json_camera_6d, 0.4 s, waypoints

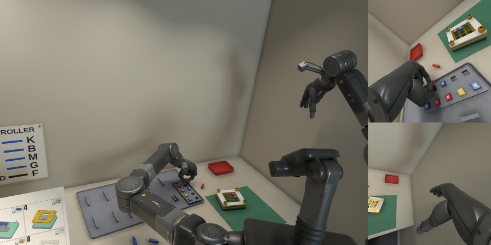R 465 -48 1008, -10 91 40, 14 -38 91, 96, tips 15 -12 123, 21 106 124, 4 106 125, -13 107 122, -28 104 102. L 18 282 1283, -5 90 43, -83 21 -52, 0, tips 18 -38 105, 19 -53 107, 6 -45 64, -10 -42 57, -22 -41 52. Base. Camera 1599, 10 -91 -39
{"right": {"position": [0.465, -0.048, 1.008], "rotation": [-0.985, -0.148, 0.091, 0.141, -0.381, 0.914], "gripper": 0.096, "thumb": [0.015, -0.012, 0.123], "index": [0.021, 0.106, 0.124], "middle": [0.004, 0.106, 0.125], "ring": [-0.013, 0.107, 0.122], "little": [-0.028, 0.104, 0.102]}, "left": {"position": [0.018, 0.282, 1.283], "rotation": [0.558, 0.380, -0.738, -0.829, 0.206, -0.520], "gripper": 0.000, "thumb": [0.018, -0.038, 0.105], "index": [0.019, -0.053, 0.107], "middle": [0.006, -0.045, 0.064], "ring": [-0.010, -0.042, 0.057], "little": [-0.022, -0.041, 0.052]}, "base": [0.000, 0.000, 0.000]}

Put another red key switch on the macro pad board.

{"right": {"position": [0.465, -0.048, 1.008], "rotation": [-0.986, -0.146, 0.085, 0.135, -0.377, 0.916], "gripper": 0.096, "thumb": [0.015, -0.012, 0.123], "index": [0.021, 0.106, 0.124], "middle": [0.004, 0.106, 0.125], "ring": [-0.013, 0.107, 0.122], "little": [-0.028, 0.104, 0.102]}, "left": {"position": [0.095, 0.275, 1.245], "rotation": [0.470, 0.393, -0.790, -0.882, 0.167, -0.441], "gripper": 0.000, "thumb": [0.017, -0.040, 0.104], "index": [0.019, -0.050, 0.106], "middle": [0.006, -0.045, 0.064], "ring": [-0.011, -0.041, 0.058], "little": [-0.021, -0.041, 0.053]}, "base": [-0.001, 0.000, 0.000]}
